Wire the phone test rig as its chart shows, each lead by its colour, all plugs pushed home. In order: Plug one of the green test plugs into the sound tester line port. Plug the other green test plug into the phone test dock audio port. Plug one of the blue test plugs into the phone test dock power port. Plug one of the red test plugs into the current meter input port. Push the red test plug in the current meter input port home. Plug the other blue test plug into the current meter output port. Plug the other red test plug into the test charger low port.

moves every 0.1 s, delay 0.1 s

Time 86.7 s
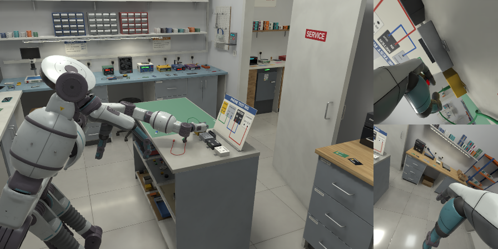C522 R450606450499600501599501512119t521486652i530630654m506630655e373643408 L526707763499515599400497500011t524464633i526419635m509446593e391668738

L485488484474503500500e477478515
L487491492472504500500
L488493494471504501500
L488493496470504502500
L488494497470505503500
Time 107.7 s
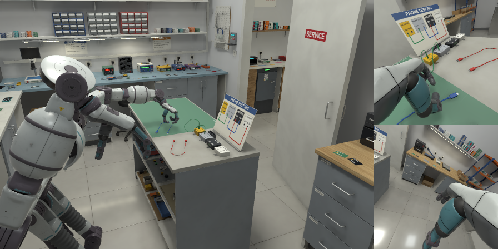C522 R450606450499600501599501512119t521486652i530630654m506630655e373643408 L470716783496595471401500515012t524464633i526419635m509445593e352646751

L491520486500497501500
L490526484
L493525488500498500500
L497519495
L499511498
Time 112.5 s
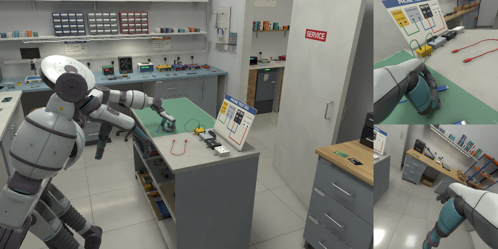C522 R450606450499600501599501512119t521486652i530630654m506630655e373643408 L467730777496596471401499511000t524455633i528433636m509445580e347645752

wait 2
L500499500
L500496500
L500490500t501495498i501505498
L500483500
L500480500
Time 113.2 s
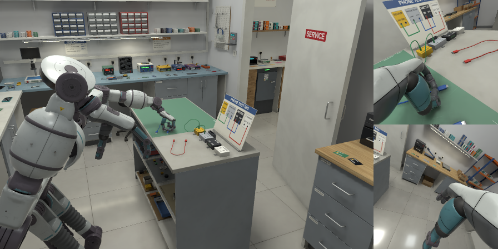C522 R450606450499600501599501512119t521486652i530630654m506630655e373643408 L467726777496596471401499511000t524454633i528435635m509445579e346644752

L500481499
L500486499
L500493500
hold
hold
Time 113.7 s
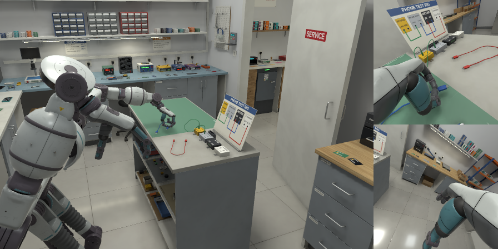C522 R450606450499600501599501512119t521486652i530630654m506630655e373643408 L467720777496596471401499511000t524454633i528435635m509445579e345642752

L505489492502500500500
L510477483505499500500
L516468474512497499500t500494498i501505497
L521466468519495498500
L525467467522495497500i501506496
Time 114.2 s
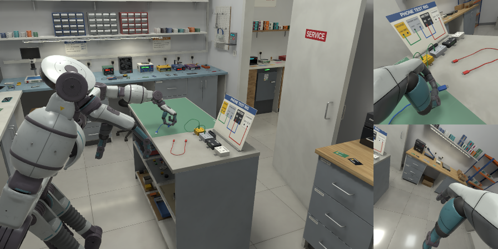C522 R450605450499600501599501512119t521486652i530630654m506630655e373643408 L472711770497598483400499508000t524454633i528435636m509445579e340636752

L526472469522495498500t501492496i502508495
L528476472522495499500t501491496i502509495
L530479473523495499500t501489495i502511494
L532481473524494499500t501489494i501511493
L533481473526494500500
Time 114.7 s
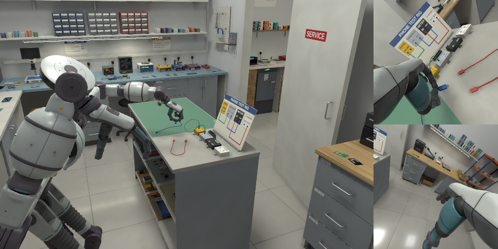C522 R450606450499600501599501512119t521486652i530630654m506630655e373643408 L486697756500597523400501498000t524453633i530435636m509445579e348641752

L534482474526494501500t502488494i499512492e550529495
L535484475526493502500t502490496i499508495e559531490
L537486477527493502500e565532485
L538490478527493503500e568531480
L538492479526493505500t502492497i499507496e569527475
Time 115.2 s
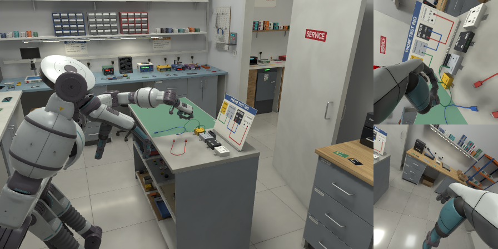C522 R450606450499600501599501512119t521486652i530630654m506630655e373643408 L504686745494577563401504486000t523450632i531438634m509444579e378657746

L539492480526492505500e568522471
L541494482526492505500t502493497i499506496e567517467
L544497484526493506500t502497498i499502498m500499497e565513464
L547499489526493507500t501501500i499499500e562509461
L549504493525493507500i500499500m500500502e559506458
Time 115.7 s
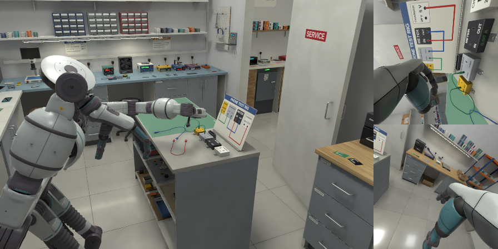C522 R450606450499600500599501512119t521486652i530630654m506630655e373643408 L528680737477537590404505473000t523451632i529436635m509444577e412665729

L543506498519495506500m500501505
L534507503511498504500i500500499m500501506
L519506505m500501504
Lm500501503
hold
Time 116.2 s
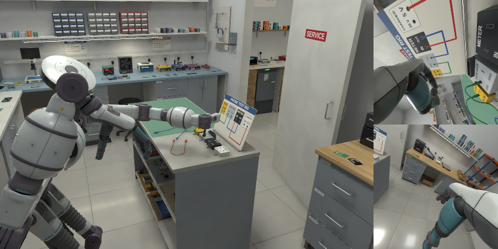C522 R450606450499600501599501512119t521486652i530630654m506630655e373643408 L542681737470519594405506469000t523452632i529435635m509445584e427666716

hold
Lm500500501
Li500501500
L501501500
L501502501t501499500
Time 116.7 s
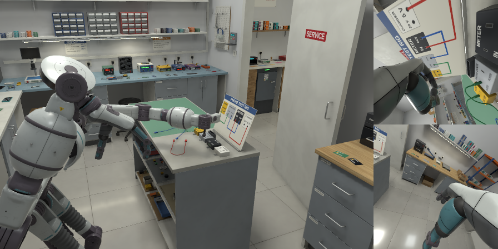C522 R450606450499600501599501512119t521486652i530630654m506630655e373643408 L542682737471519594405505469000t523452632i529435635m509446585e426667716

hold
L500501500
Li500502499
hold
L499499500499500500500i500501500
L495494501494502498500t500503500i499495500m500500503
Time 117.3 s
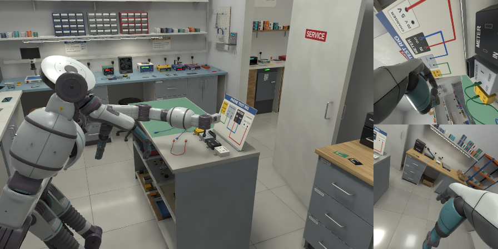C522 R450606450499600501599501512119t521486652i530630654m506630655e373643408 L542682737471520594405505469000t524452633i529435635m509446585e426667716

L490491504488506497500t500509500i498488500m500500506
L482493507481509496500t501512501i498486500m499500507
L475498510476511495500i498490500e456493535
L471502512473511495500e449492537
L470505512472511496500e447491534
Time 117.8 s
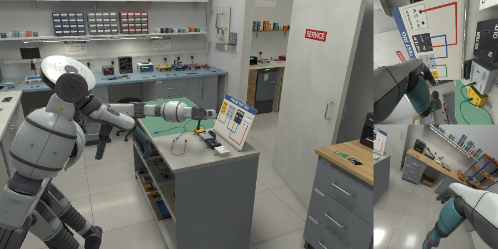C522 R450606450499600501599501512119t521486652i530630654m506630655e373643408 L535681740486548587402504482010t524463633i526421635m508446593e408664731

L470510512472512498500
L471509513473512499500
L470513514473511500500
L470514514472510501500
L470515514471511502500
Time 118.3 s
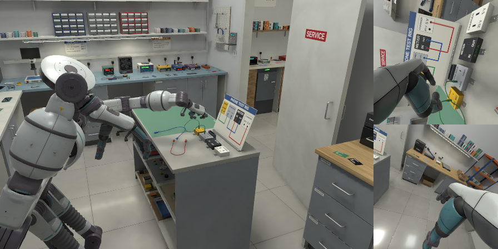C522 R450606450499600501599501512119t521486652i530630654m506630655e373643408 L520688745502583556400502502011t525464634i526420635m508446593e381658745

L470516515472511503500
L470518516472510504500
L472521515472510505500
L473523515472510505500
L474525515473510506500
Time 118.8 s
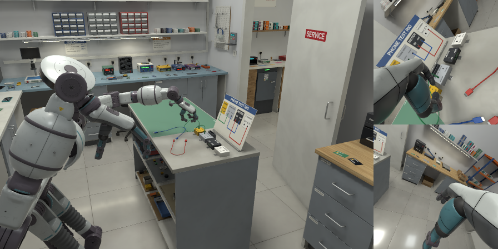C522 R449606450499600501599500512119t521486652i530630654m506630655e373643408 L504699750502599511402500521011t525464634i526420635m508446593e365654749

L475528516474510508500
L478529513476509508500e513514495
L484528508484506506500
L491522504492503503500
L495513501
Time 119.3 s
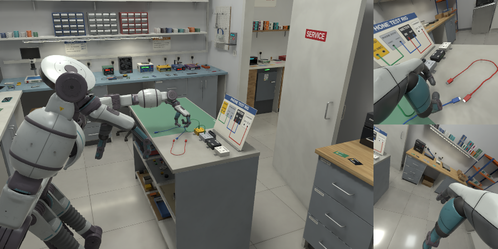C522 R450606450499600501599501512119t521486652i530630654m506630655e373643408 L493712755490596474407500536011t525464634i526420635m508446593e368660748

hold
L500500500500500501500
hold
hold
L495506496
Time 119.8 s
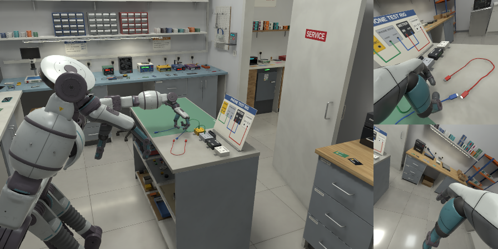C522 R450606450499600501599501512119t521486652i530630654m506630655e373643408 L492714755489596473407499536011t525464634i526420635m508446593e369660747

L490513491
L487522489500499500500
L487527489
L491526492
L496519496
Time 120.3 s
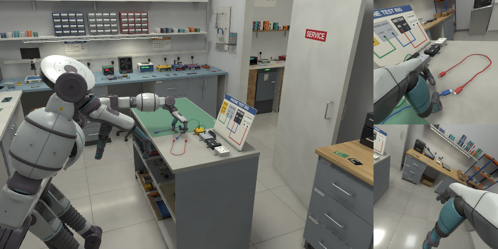C522 R449606450499600501599501512119t521486652i530630654m506630655e373643408 L487725750489596473406499535011t525464634i526420635m508446593e362660748

L499510499
hold
L500500500
hold
hold
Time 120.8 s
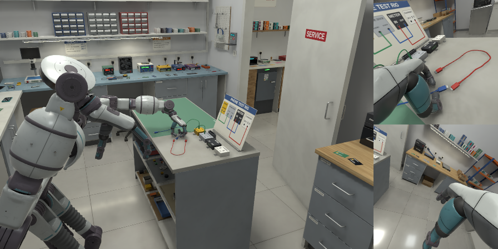C522 R450606450499600501599501512119t521486652i530630654m506630655e373643408 L487728749489596473406499535011t525464634i526420635m508446593e362661748

hold
L500499500
hold
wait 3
L500501500
L500503500
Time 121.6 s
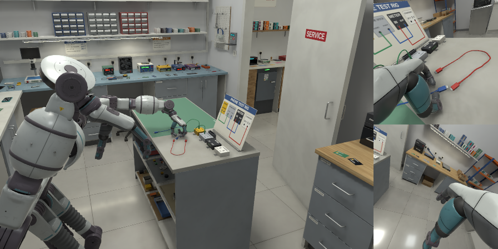C522 R450606450499600501599501512119t521486652i530630654m506630655e373643408 L487728749489596473406499535011t525464634i526420635m508446593e362661748

L500505499
L500505499
L500505500
L500505501
L500506500
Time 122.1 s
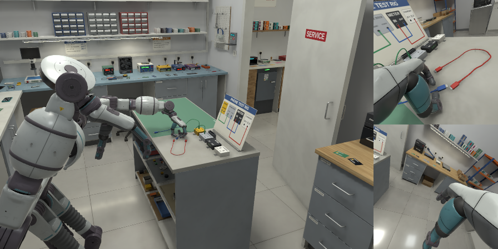C522 R450606450499600501599501512119t521486652i530630654m506630655e373643408 L487730749489596473406499535011t525464633i526420635m508446593e362662748

L500500500t499500500
hold
hold
hold
hold
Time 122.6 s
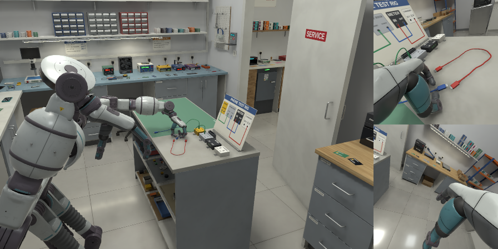C522 R450606450499600501599501512119t521486652i530630654m506630655e373643408 L487730749489596473406499535011t524464633i526420635m508446593e362662748

hold
Lt500498500i500503500
L501501500t500496500i501505500
Lt500496500
Li501505500
Lt500498500i500505500
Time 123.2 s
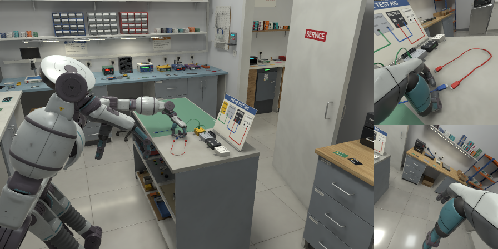C522 R450606450499600501599501512119t521486652i530630654m506630655e373643408 L487730749489596473406499535003t524460633i527426635m508446593e362662748

Lt500498500i500505500
Lt500497500i500505500
Lt500497500i501505500
Lt500496500i501505500
Lt500496500
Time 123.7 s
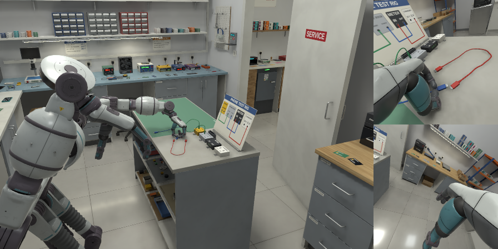C522 R450606450499600501599501512119t521486652i530630654m506630655e373643408 L487730749489596473406499535000t524456633i528433636m508446593e362662748

Lt500496500
Lt500499499i500503498
Lt501495497i501507496m501500497
L500500500t501490495i502511494m501501496
L500497500t501489495m500500496
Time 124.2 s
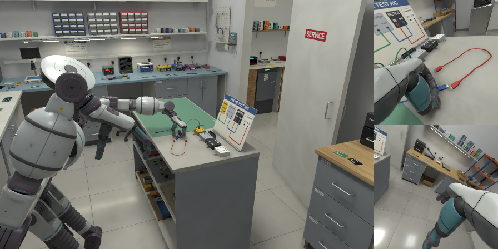C522 R450606450499600501599501512119t521486652i530630654m506630655e373643408 L487730749489596473406499535000t525454633i528435635m509446590e362662748

L500493499i502511494m500500496
L500486500t501492497i502508496m500500496
L500480500t500495498i500506497m500500496
L500479500m500500496
L500483500t501494497m500500496
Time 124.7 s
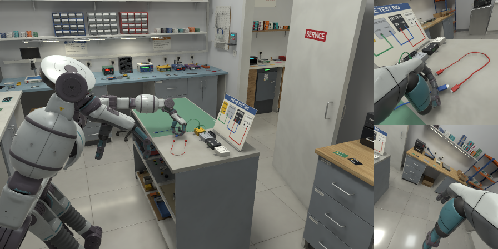C522 R450606450499600501599501512119t521486652i530630654m506630655e373643408 L487722749489596473406499535000t524454633i528435636m509446584e361660749

L500490500m500500496
hold
Lm500499498
hold
L501498500
L503488496502499499500
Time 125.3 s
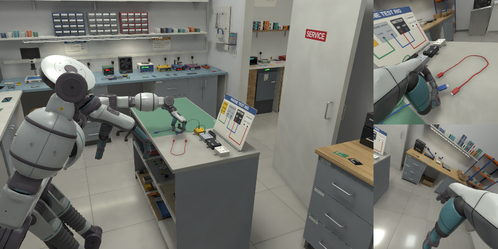C522 R450606450499600501599501512119t521486652i530630654m506630655e373643408 L487720749489596473406499535000t524454633i528435636m509445579e361659749

L506477492505497498500
L511468488512494496500
L516466485519492494500
L519467484522491493500i501506496m500499499
L521471485523491493500t501492497i502507496
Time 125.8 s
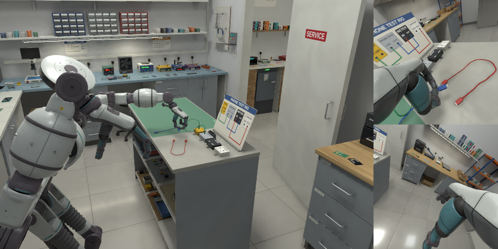C522 R449605450499600501599501512119t521486652i530630654m506630655e373643408 L493707745497600492403499526000t524454633i528435636m509445579e357651750

L523475487524491494500t501491496i502509495
L524478488524490494500t501490495i502510494
L525480489524490495500t501489494i501511493
L526482489525490497500t502488494i502512492e536514492
L527484489525490498500
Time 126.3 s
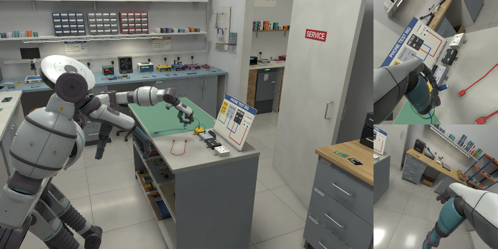C522 R450606450499600501599501512119t521486652i530630654m506630655e373643408 L505694740504594534400502508000t524454633i532435636m509444578e368655748

L528485490526489499500
L528487491526489500500
L529488491526489501500
L529490492525489502500
L530492493525489503500
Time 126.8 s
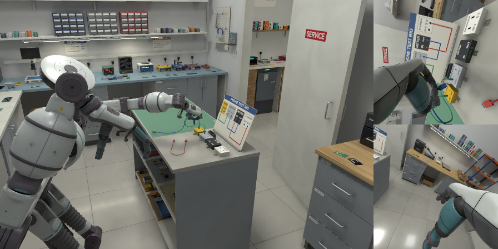C522 R450606450499600501599501512119t521486652i530630654m506630655e373643408 L519685738495570571401503489000t524454634i528436635m509444578e394665738

L531494494526489504500e554507470
L532496495526489505500
L533499497525489506500
L533501499523489506500
L529505501518492505500
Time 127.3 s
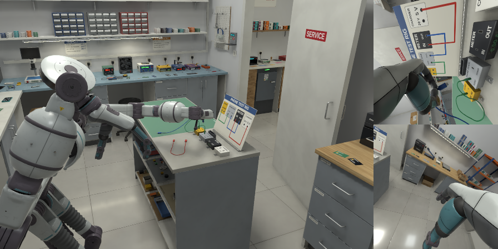C522 R450606450499600500599501512119t521486652i530630654m506630655e373643408 L536681737471530591405505469000t524454634i528436635m509444578e421667720

L522506502511496503500
L511505502506499502500
L503502502502500501500
Lt502489495i502510494
L499501500t501492496i501507496
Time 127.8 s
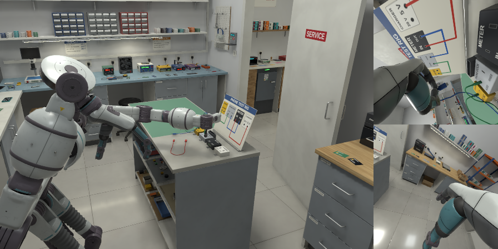C522 R449605450499600501599501512119t521486652i530630654m506630655e373643408 L542681737467519592406506465000t524454634i528436635m509444578e428668714

Lt501494497i501506497
hold
hold
L500501500
hold
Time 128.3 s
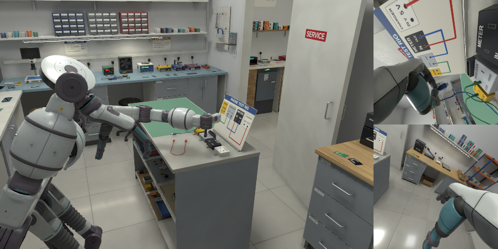C522 R450606450499600501599501512119t521486652i530630654m506630655e373643408 L542682737467519592406506465000t524454634i528436636m509444578e428668714

hold
hold
hold
L501507501502497502500t502491496i502508495m500500501
L501516502503495505500t502489495i502510494e511502488
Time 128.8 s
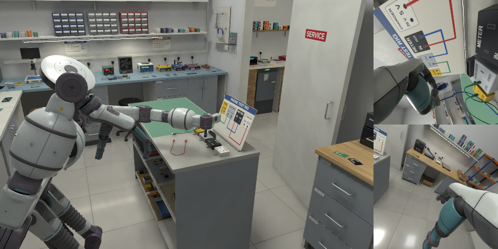C522 R450606450499600501599501512119t521486652i530630654m506630655e373643408 L542682737467519592406505465000t524454634i528436636m509444578e429669713

L502529503504493507500t502488494i502511493e514506482
L503535503504493507500
L502534502503494506500m500500499
L501524501502497503500t502486492i501514491
L500512500t502483491i501515490
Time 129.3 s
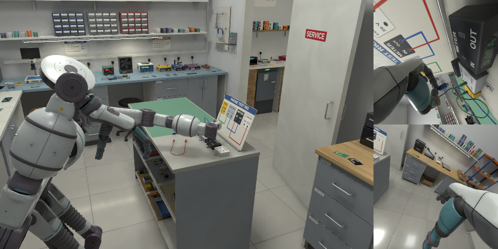C522 R450606450499600501599501512119t521486652i530630654m506630655e373643408 L543697738454509588411498454000t524453634i530436636m509444579e435674703

L499505500
Lt502487493i501512492
Lt502489494i501511493
L500502500i501511493
L500510501
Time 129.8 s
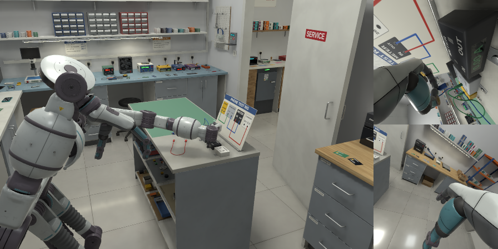C522 R450606450499600501599501512119t521486652i530630654m506630655e373643408 L543699738454509589411498454000t524453634i532437636m509444578e435674703

L499518502
L499520501
L500517501
L500511501
hold
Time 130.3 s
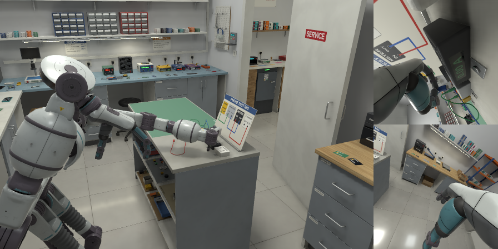C522 R450606450499600501599501512119t521486652i530630654m506630655e373643408 L542708739454509589411498454000t523453634i531437636m509444578e435678701

hold
hold
hold
L500499500
hold
hold
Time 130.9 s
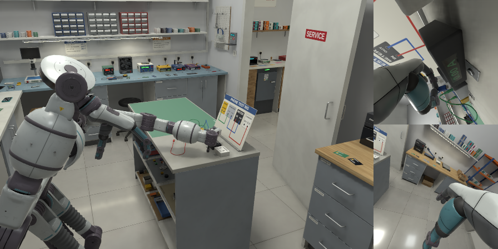C522 R450606450499600501599501512119t521486652i530630654m506630655e373643408 L542708739454509589411498454000t523453634i531437636m509444578e435678701

hold
hold
L503502505
L507503509
L506504507
L503503502t503488494i500511493
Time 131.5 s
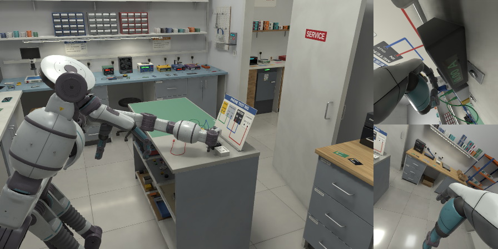C522 R450606450499600501599501512119t521486652i530630654m506630655e373643408 L544708742454509588411498454000t523453634i531437636m509444578e436678700

L500503500
L499503500t503489494
L499504500i502510493
L500504500
Lt504487493i502511492
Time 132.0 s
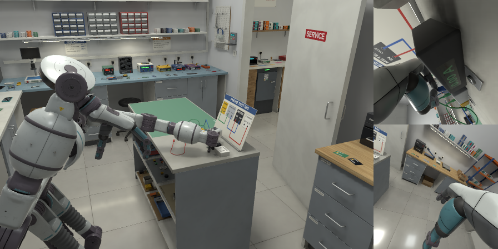C522 R449605450499600501599501512119t521486652i530630654m506630655e373643408 L544710742454509589411498454000t522453634i531437636m509444578e436679699

L501504499t504486492i500513491
Lt505484491i501515489
Lt506482490i504517488
Lt506480488i504519486
Lt507478487i505521485
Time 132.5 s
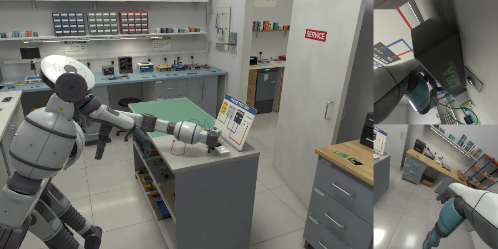C522 R450606450499600501599501512119t521486652i530630654m506630655e373643408 L544710742454509589411498454000t521452633i528437636m509444578e436679699

hold
L500501499i505521484
L500499499t507477486
L500498499500499500500
L501498499500496500500t507478487i505520485
